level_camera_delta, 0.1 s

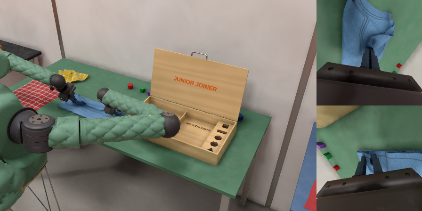R -249 1144 1611, 24 87 44, -42 50 -76, 18. L -535 1119 1713, 24 88 42, 43 -48 76, 3. Base. Camera 1172, 0 56 83, 100 0 0

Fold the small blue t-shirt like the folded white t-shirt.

R492493487500502501500 L504477507495500503501 B500500500
